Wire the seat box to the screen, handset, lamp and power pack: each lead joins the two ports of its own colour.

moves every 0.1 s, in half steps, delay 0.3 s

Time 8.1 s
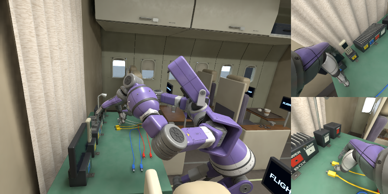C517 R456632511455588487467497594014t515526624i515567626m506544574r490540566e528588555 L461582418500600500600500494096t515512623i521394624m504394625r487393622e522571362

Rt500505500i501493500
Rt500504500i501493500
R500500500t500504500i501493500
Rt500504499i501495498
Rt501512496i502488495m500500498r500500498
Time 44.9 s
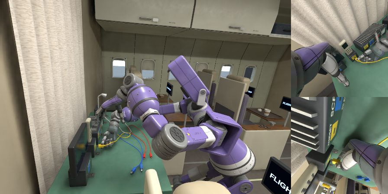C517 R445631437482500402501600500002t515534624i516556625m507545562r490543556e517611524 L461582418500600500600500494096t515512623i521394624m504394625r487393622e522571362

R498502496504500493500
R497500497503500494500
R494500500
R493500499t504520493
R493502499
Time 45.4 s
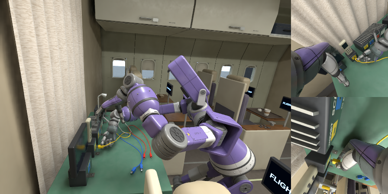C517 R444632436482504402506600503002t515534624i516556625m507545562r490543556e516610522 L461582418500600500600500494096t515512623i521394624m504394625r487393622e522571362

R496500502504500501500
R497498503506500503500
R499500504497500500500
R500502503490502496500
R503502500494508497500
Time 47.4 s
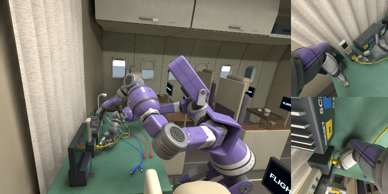C517 R443632435465505406508600503001t514535624i516557626m507545562r490543556e516609524 L461582419500600500600500494096t515512623i521394624m504394625r487393622e522571362

hold
R490496499507500501500t507528488i506472487m500500501
R487494499514500502500t507531485i507469483
R486496498504500501500t507532485i507468483
R483498498490502499500i507467482
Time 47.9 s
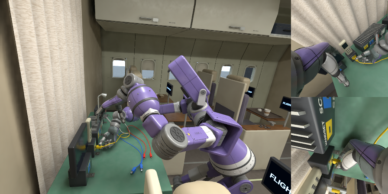C517 R443632435465505406508600503001t515535624i516557626m507545562r490543556e516609525 L461582419500600500600500494096t515512623i521394624m504394625r487393622e522571362

R483498498494502500500m500500499
R480494498509502502500
R480490495507500504500
R483494495499500501500t505530486i507466482
hold
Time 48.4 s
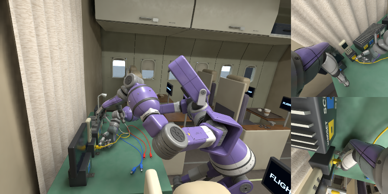C517 R442632435465508407508600506000t513536623i516557626m507545563r490543556e516608523 L461582419500600500600500494096t515512623i521394624m504394625r487393622e522571362

hold
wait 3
R491496498
R496498499
R501500499
R503500500
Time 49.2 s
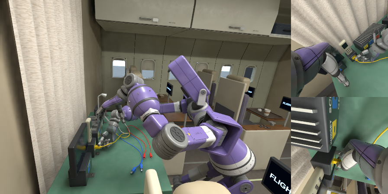C517 R441631435466509407508599507000t513537623i516558626m507545562r490543556e515607522 L461582419500600500600500494096t515512623i521394624m504394625r487393622e522571362

R503500500
Rt503524490i505473487
R500500500t501508497i502491497
R499500499t500499500i500501500
Ri499501500
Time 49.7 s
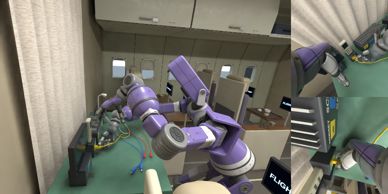C517 R441631435465509407507600507000t514536624i516557626m507545562r490543556e515608523 L461582418500600500600500494096t515512623i521394624m504394625r487393622e522571362

Rt500499500i499502500
Rt500498500
Rt500495500i499506499m500500502r500499501
Rt500492500i499509499m500497504r500499505
Rt501495500i500506499m500500505r500499505
Ri500502500m500499507r500499505
Rr500499505
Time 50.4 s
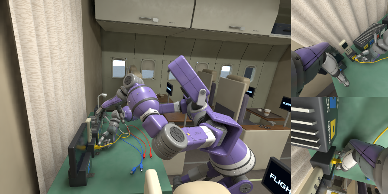C517 R441631435465509407507600507006t514532624i515561626m507545563r490543556e515608523 L461582418500600500600500494096t515512623i521394624m504394625r487393622e522571362

Rt500500501m499501504r500499504
Rm499500502r500499503
R500500503m500500502
R506498511m500500502 L500492500501504496500
R515494525m500500502 L501484499502510491500
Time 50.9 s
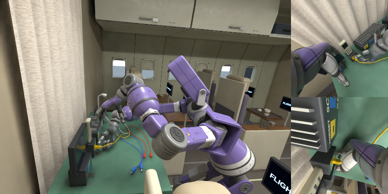C517 R441631435465509407507600507014t515527624i515567626m507544571r490541564e515608523 L461582418500600500600500494096t515512623i521394624m504394625r487393622e522571362

R530480541508494500500 L501468496506518484500
R543464556518486498500 L500454494508526477500
R544448576531478496500 L500440494507532469500
R536442593541472497500 L500436494504536466500
R524442604545468501500 L501442496504534469500
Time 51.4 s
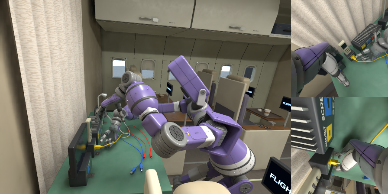C517 R444630439466511407507599509013t515527625i515567626m506544574r490540566e517607528 L461579418506600502599494487096t515512623i521394624m504394625r487393622e521570364

R514446608547464502500 L501454496503528476500
R509450609548462504500 L500468497501518484500
R508452606547460508500 L500482497498510490500
R510452607544458511500 L499492499500504494500
R510452607543458512500e516442521 L500498500
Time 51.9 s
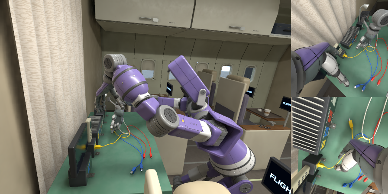C517 R453618463488543410501590543013t515527625i515567626m506544574r490540566e518591538 L463564417533594501586470459096t515512623i521394624m504394625r487393622e517559378

R508454606540458515500e521448527
R509454609538456518500
R511456609530456517500
R511454611526456519500
R513456613522456518500
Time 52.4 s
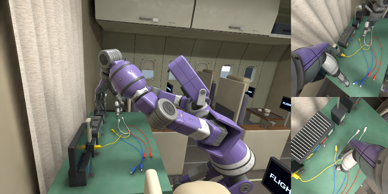C517 R457606494512576436468564570013t515527625i515567626m506544574r490540566e522574545 L463562416538593500583466455096t515512623i521394624m504394625r487393622e516556383

R513456613518458516500
R515454617513458515500
R513456618510460512500
R513456616507462510500
R511458609505466507500
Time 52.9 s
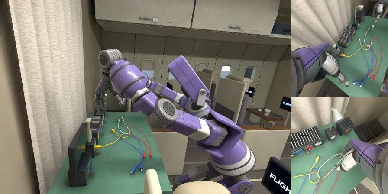C517 R460596521519588457437544563013t515527625i515567626m506544574r490540566e531570555 L463562417538593500583466455096t515512623i521394624m504394625r487393622e516556383

R509464596503472506500
R509474576502480504500
R506480552501488501500
R504488531501494501500
R501494514
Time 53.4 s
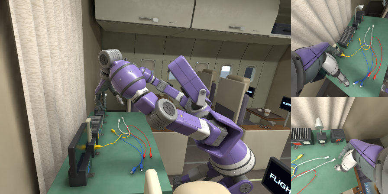C517 R463585550523592468417535542013t515527625i515567626m506544574r490540566e538567562 L463562417538593500583466455096t515512623i521394624m504394625r487393622e516556383

hold
hold
hold
hold
R501496499 L500496500
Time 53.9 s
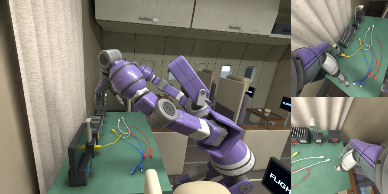C517 R464582558523593470414534538013t515527625i515567626m506544574r490540566e539566562 L463562417538593500583466455096t515512623i521394624m504394625r487393622e516556383

R501482499e498484496 L500482500e499488507
R501464499e498468493 L503464500e500472508
R500448500e498454490 L504448501499500501500e503454511
R501444501e495448487 L501444499e508444515
R500444500e497450486 L500444500e508442518
R500448500e498450487 L500446500e508446515
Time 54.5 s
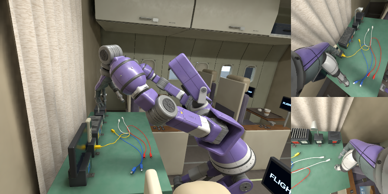C517 R464577558523593470414534538013t515527625i515567626m506544574r490540566e539562561 L463556417538593500583466455096t515512623i521394624m504394625r487393622e516552384

R500452500e500452492 L500452500e506450511
R500454500e500452492 L499456501e506450511
R497464500e501456493 L497464500e505456507
R497478500e503468497 L496478499e503470500
R497496500 L496494499e497490497
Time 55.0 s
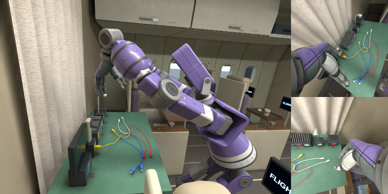C517 R464563558523593470414534538013t515527625i515567626m506544574r490540566e538549558 L463542417537593499583466456096t515512623i521394624m504394625r487393622e518538388

L497504500501500499500e499500499
Le499500501
L501498499500500500500
hold
B501499502
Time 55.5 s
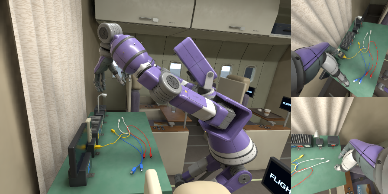C517 R464560558524593470414534538013t515527625i515567626m506544574r490540566e538543557 L462539417538592500583466455096t515512623i521394624m504394625r487393622e518532388

B504496512
B508490528
L497500503 B514483544
B519478558
B522475567
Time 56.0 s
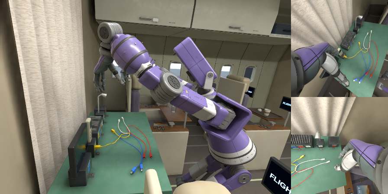C517 R461559556524593471413534536013t515527625i515567626m506544574r490540566e537543557 L463539414538593500584466457096t515512623i521394624m504394625r487393622e518532388

B523474571
B522474570
B520477563
B516482549
R503498500500500500500 B511487534
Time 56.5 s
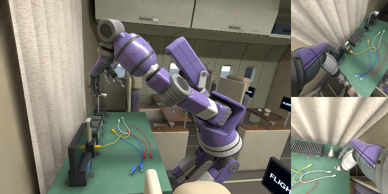C517 R429559530531593478407534513013t515527625i515567626m506544574r490540566e501543549 L466539394536593509592466479096t515512623i521394624m504394625r487393622e527532381

B505494517
hold
hold
hold
hold
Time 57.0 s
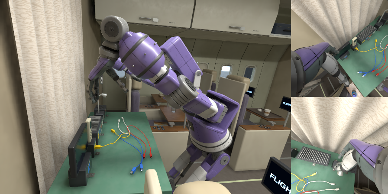C517 R417559517533592481406534503013t515527625i515567626m506544574r490540566e487543543 L468539385535593513593466489096t515512623i521394624m504394625r487393622e530532379

hold
hold
hold
R500506494499506501500t500499500
R501514487497516503500
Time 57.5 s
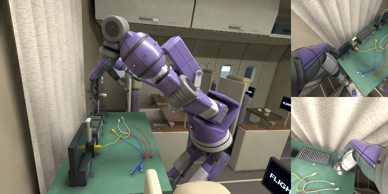C517 R418559517533593481406534504013t515527625i515567626m506544574r490540566e488543543 L468539385535593513593466489096t515512623i521394624m504394625r487393622e530532379

R503526476496530504500
R507536463496542507500
R511548453496556510500
R516558447496566513500
R522566447495570514500
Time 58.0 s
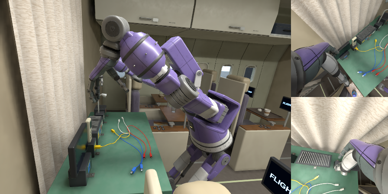C517 R418563513527593475407532517014t515526625i515567626m506544574r490540566e488546547 L468539385535593513593466489096t515512623i521394624m504394625r487393622e530532379

R528568452498570514500
R535570459501570514500
R540572463502572515500
R544574467503572514500e485516475
R546574471505572513500e482498464
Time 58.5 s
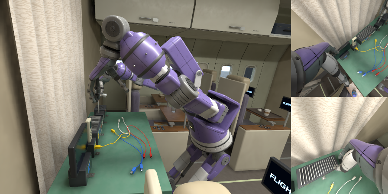C517 R423581500494594466432521570014t515526625i515567626m506544574r490540566e489556553 L469539385535593513593466489096t515512623i521394624m504394625r487393622e530532379

R547572475506570511500e480484454
R547572475508570512500e476482440
R547572475509572511500e473490426
R546572474512570508500e474490413
R546574474513572507500e476496405
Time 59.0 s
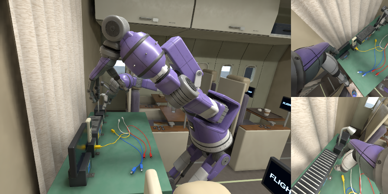C517 R433598494468593481479512597014t515526625i515567626m506544574r490540566e486557546 L469539385535593513593466489096t515512623i521394624m504394625r487393622e530532379

R541568476513570507500e482504404
R540568477513566504500e488514413
R533560479510556501500e493514420
R528550482508546500500e497512435
R521536486506536500500e499510450
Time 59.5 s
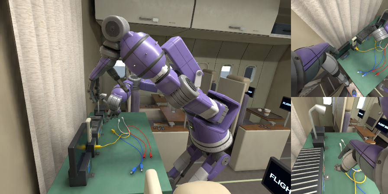C517 R444616488459590515539502592014t515526625i515567626m506544574r490540566e480556524 L469539385535593513593466489096t515512623i521394624m504394625r487393622e530532379

R514524491504526501500e501506466
R508516494503516500500e502502477
R506508497
hold
hold
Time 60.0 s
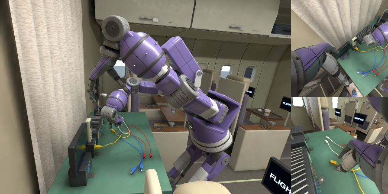C517 R450627485468588535569497573014t515526625i515567626m506544574r490540566e479559508 L469539385535593513593466489096t515512623i521394624m504394625r487393622e530532379

hold
hold
R496506510e500494503
R495512523e500488508
R493526531500498500500e499496513
R493538531
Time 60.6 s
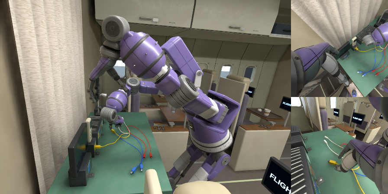C517 R451627485468588535569496572014t515526625i515567626m506544574r490540566e479559508 L469539385535593513593466489096t515512623i521394624m504394625r487393622e530532379

R495542523500498500500
R498536511t500504500i500497500
R500526503t500507500i500494500
R500516500
R500508500t500506500i500494500
